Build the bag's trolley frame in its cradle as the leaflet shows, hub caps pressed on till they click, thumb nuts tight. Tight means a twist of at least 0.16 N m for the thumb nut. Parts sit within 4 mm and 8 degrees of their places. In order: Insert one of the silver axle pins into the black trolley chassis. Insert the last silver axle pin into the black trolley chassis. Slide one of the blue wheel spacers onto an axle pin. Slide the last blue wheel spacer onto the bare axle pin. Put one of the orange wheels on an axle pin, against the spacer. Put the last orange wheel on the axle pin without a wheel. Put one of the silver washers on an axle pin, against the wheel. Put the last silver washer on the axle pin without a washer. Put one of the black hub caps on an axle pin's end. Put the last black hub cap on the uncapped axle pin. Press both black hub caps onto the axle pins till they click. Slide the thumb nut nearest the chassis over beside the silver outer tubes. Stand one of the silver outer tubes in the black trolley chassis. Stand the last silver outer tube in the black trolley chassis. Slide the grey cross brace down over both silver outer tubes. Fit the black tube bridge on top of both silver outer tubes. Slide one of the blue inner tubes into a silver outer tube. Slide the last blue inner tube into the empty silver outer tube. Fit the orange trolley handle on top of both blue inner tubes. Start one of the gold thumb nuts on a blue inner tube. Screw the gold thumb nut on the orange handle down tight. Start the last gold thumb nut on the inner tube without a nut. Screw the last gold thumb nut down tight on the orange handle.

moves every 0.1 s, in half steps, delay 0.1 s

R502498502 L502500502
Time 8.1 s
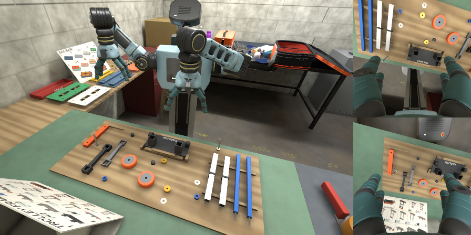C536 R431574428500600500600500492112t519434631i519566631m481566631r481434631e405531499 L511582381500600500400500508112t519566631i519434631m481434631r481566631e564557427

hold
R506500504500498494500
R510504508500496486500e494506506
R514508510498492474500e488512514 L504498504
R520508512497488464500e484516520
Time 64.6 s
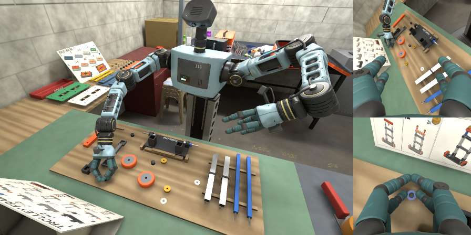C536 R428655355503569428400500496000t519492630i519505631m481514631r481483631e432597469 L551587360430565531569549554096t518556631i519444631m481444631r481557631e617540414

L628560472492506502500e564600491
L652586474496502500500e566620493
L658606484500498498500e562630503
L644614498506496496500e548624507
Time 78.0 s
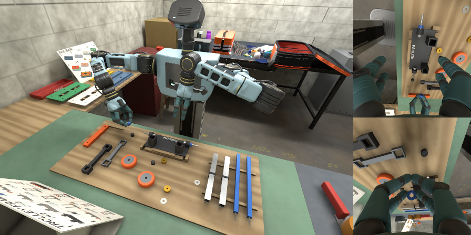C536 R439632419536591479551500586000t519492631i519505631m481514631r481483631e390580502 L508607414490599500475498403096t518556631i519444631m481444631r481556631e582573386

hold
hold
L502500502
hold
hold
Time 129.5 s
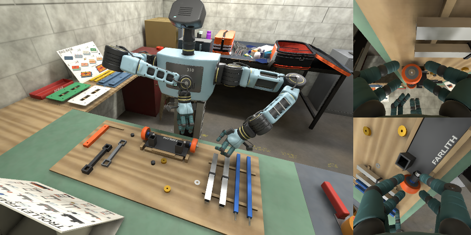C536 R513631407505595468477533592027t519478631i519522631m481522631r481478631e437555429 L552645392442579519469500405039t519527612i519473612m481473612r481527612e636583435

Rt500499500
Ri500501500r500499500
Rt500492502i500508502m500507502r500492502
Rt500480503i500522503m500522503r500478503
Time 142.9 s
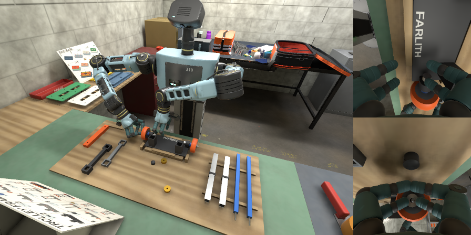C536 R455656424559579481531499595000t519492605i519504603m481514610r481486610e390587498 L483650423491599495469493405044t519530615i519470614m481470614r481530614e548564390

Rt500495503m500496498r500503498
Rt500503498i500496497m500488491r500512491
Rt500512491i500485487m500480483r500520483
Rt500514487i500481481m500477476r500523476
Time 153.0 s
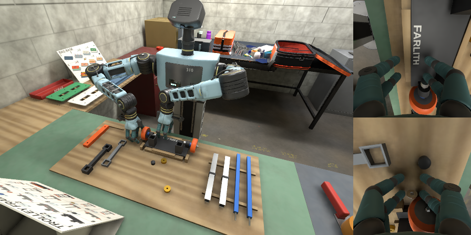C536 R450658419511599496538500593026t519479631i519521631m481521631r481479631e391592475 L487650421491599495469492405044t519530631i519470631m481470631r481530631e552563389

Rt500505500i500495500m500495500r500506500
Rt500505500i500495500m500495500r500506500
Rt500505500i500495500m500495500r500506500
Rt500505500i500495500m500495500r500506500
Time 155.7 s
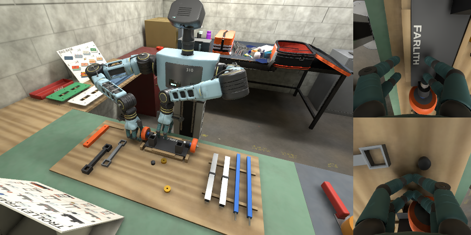C536 R450658419511599496538500593000t519496630i519506630m481506630r481495630e391592476 L487650421491599495469492405044t519530631i519470631m481470631r481530631e552563389

R498488502t500507497i500487494m500487493r500513493
R490476504t500494500i500502499m500502499r500498499
R488464506t500484501i500514500m500514500r500484500
R490460506t500482501i500517501m500517501r500482501
R492458504t500488501m500513501
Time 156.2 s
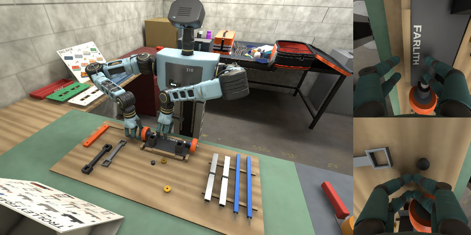C536 R449655420511599496538500593004t519489630i519509630m481510630r481491630e391590477 L487650421491599495469492405044t519530631i519470631m481470631r481530631e552563389

R496460502
R498472502r500497500
R500484502i500501500m500501500
hold
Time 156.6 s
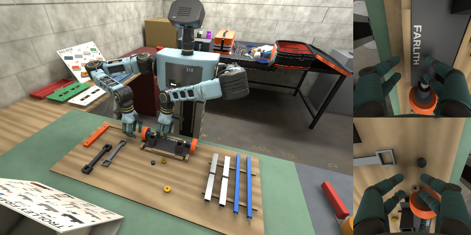C536 R447648420511599495538500593029t519477631i519523631m481522631r481477631e390588479 L487650421491599495469492405044t519530631i519470631m481470631r481530631e552563389

hold
hold
L498498504
L492498504500500502500
L488498506
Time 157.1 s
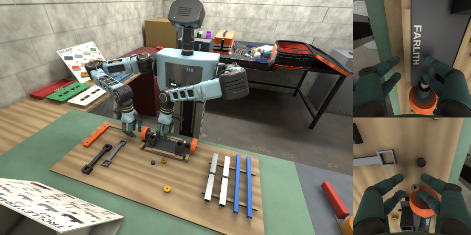C536 R447648420511599496538500593029t519477631i519523631m481523631r481477631e390588479 L487650421491599495469492405044t519530631i519470631m481470631r481530631e552563389

L486500506
L486500508
L486500506
L490498506
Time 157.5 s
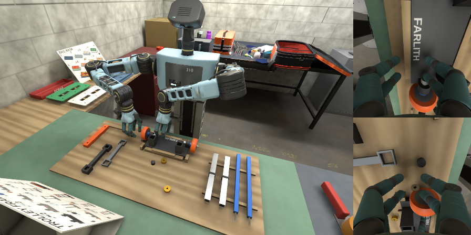C536 R447648420511599496538500593029t519477631i519523631m481523631r481477631e390588479 L485650422491599495469492405044t519530631i519470631m481470631r481530631e550563390

hold
hold
hold
hold
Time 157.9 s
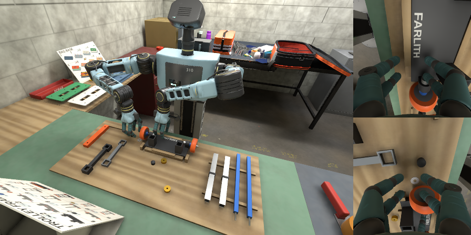C536 R447648420511599496538500593029t519477631i519523631m481523631r481477631e390588479 L483650423491599495469492405044t519530631i519470631m481470631r481530631e548564390

hold
R506502508500498500500
R510506516498494500500
R512510522498490500500
R512512524500490500500 Lr500500499
R514512524500492500500
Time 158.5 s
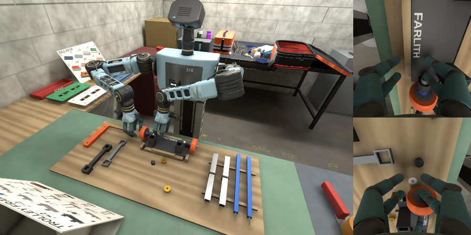C536 R448649422511599495535500594029t519477631i519523631m481523631r481477631e390588480 L483650423491599495469492405044t519530631i519470631m481470631r481530631e548564390

R518510520500494500500 Lr500499499
R522506512
R522502504
R504500502
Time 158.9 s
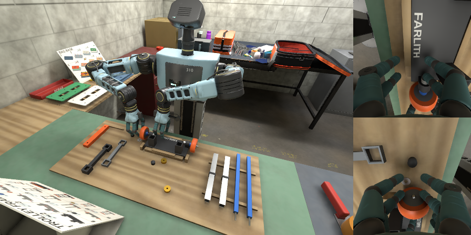C536 R451651425512599496531501595029t519477631i519523631m481523631r481477631e390589481 L483650423491599495469492405044t519530631i519470631m481470631r481530630e548564390

R488500500500498500500 Lr500500501
R480502490496488504500 L502500502
R486502478492476510500
R496502470488462516500e506498468
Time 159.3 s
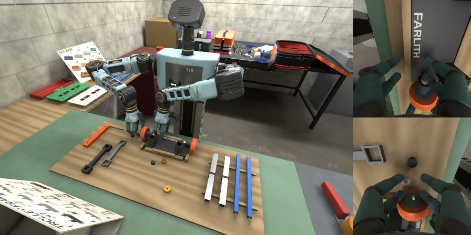C536 R449651424511599495528502596029t519477631i519523631m481523631r481477631e390589480 L483650423491599495469492405044t519530631i519470631m481470631r481530631e548564390

R504502466486454520500
R506502468486450522500
R508504468486450524500
R506510470488456522500
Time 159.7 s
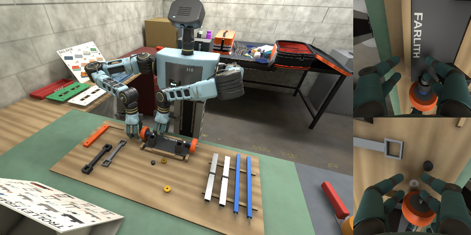C536 R449652419503599490505510599029t519477631i519523631m481523631r481477631e391589475 L483650423490599495469492405044t519530631i519470631m481470631r481530631e548564390

R506518474492464518500
R504526482494478510500
R504528492
R504520498
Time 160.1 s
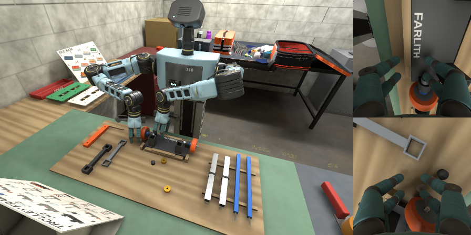C536 R449655414495599485481514597029t519477631i519523631m481523631r481477631e393591469 L483650423491599495469492405044t519530631i519470631m481470631r481530631e548564390

hold
R500502492
R496500484m500501500
R492500476
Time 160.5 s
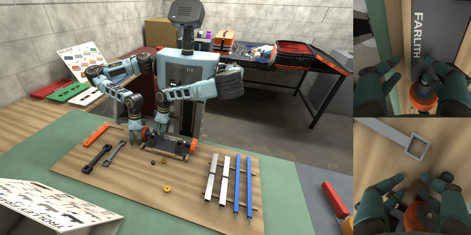C536 R450657413495599484480514597029t519477631i519523631m481522631r481477631e393592469 L483650423491599495469492405044t519530631i519470631m481470631r481530631e548564390

R492500474
R492502472
R492502472m500501501
R492502472
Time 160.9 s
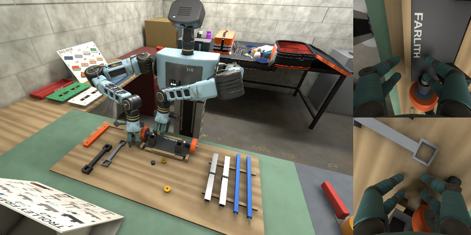C536 R448657409495599485480514597029t519477631i519523631m481523631r481477631e394592467 L483650423491599495469492405044t519530631i519470631m481470631r481530631e548564390

R492502474
R492502476
R492502478
hold
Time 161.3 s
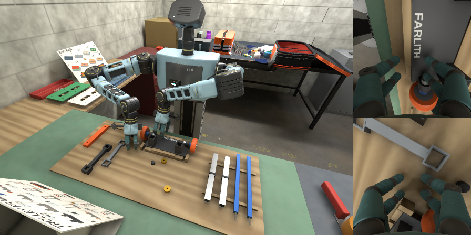C536 R447657405495599485480514597029t519477631i519523631m481524631r481477631e394592465 L483650423490599495469492405044t519530631i519470631m481470631r481530631e548564390

R498500492m500500501
R498486498
R498470500
R498454502
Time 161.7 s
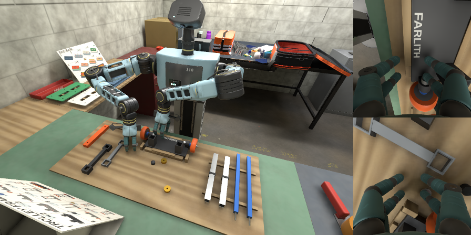C536 R446657403495599484480514597029t519477631i519523631m481524631r481477631e395592465 L483650423491599495469492405044t519530631i519470631m481470631r481530631e548564390

R498446504500500502500m500499500
R498446504
R498454502
R500470500m500500499
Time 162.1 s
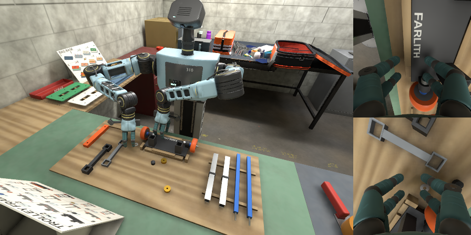C536 R445649403494599484480515597029t519477631i519523631m481523632r481477631e394589466 L483650423491599495469492405044t519530631i519470631m481470631r481530631e548564390

hold
hold
R502498502 Lr500500499
hold
hold
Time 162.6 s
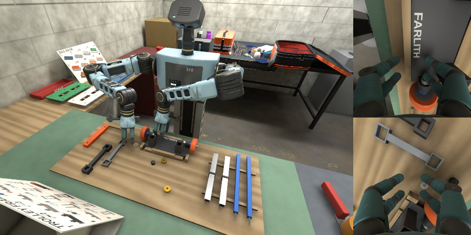C536 R445645403494599484480514597029t519477631i519523631m481523631r481477631e394588466 L483650423491599495469492405044t519530631i519470631m481470631r481530631e548564390

Rt500497501i500502501m500502501r500498501 Lr500501500
Rt500487503i500512503m500512503r500488503
Rt500472503i500528503m500528503r500472503
Rt500467500i500537500m500537500r500463500
Rt500471497i500532497m500532497r500469497
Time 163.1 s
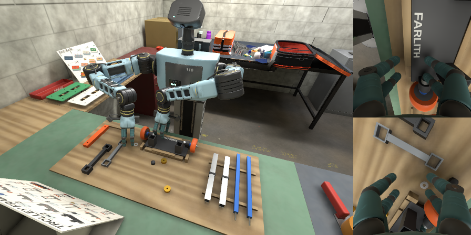C536 R445645403494599484480514597067t519457635i519541635m481541634r481459635e394588466 L483650423491599495469492405044t519530631i519470631m481470631r481530631e548564390

Rr500481496
hold
Ri500503499m500503499 Lr500500501
hold
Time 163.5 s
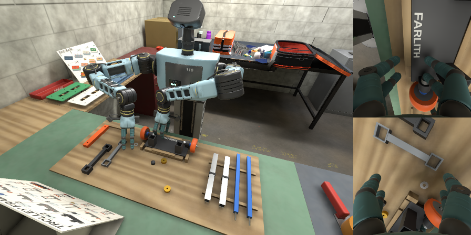C536 R445645403494599484480514597112t519434632i519566631m481566631r481435631e394588466 L483650423491599495469492405044t519530631i519470631m481470631r481530631e548564390

R502488502t500511500i500489500m500488500r500511500
R502468502
R506444506500504498500t500510499i500490499m500489499r500511499
R516424516500512494500t500509499i500490499m500490499r500510499
R522430524502528486500t500510499i500489499m500489498r500511499e496472506
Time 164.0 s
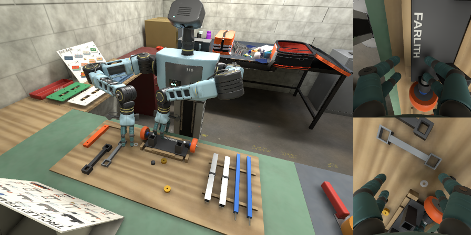C536 R445641403494599484480514597093t519446632i519555632m481554631r481445632e393586466 L483650423491599495469492405044t519530631i519470631m481470631r481530632e548564390

R522452526506552476500t500511494i500488495m500488492r500512493
R520478522510570468500t500513487i500487488m500485486r500513487
R516498518513580462500t500516483i500483483m500484484r500516483
R512504514517584462500t500513486i500486485m500487487r500513486
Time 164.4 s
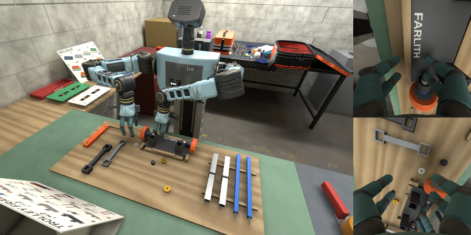C536 R448631407502599487506513599064t519460625i519541627m481539624r481460625e393583468 L483650423491599495469492405044t519530631i519470631m481470631r481530632e548563390

R510510514521584464500t500509490i500490488m500491490r500510489
R510510512524584466500t500505496i500495495m500496496r500505496 Lr500500499
R508514510528582466500t500505498i500492497m500492497r500508497
R506514506530580468500t500502499i500498498m500498498r500502498
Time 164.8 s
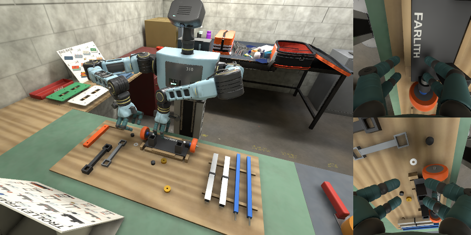C536 R450633409519598492554496584035t519475610i519526611m481526611r481474611e391585472 L483650423491599495469492405044t519530631i519470631m481470631r481530631e548563390

R506514506534580470500t500501499i500499498m500498498r500502498
R504514504538580471500i500500499
R504514504542578471500e496502512
R504516504544576471500
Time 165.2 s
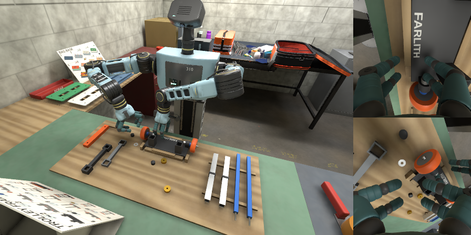C536 R451635410534594498583470547030t519477609i519523609m481523609r481477609e391587476 L483650423491599495469492405044t519530631i519470631m481470631r481530631e548563390

R502516504546574473500 Lr500500501
R504516504550574475500
R502516502554572477500
R502518502556570477500
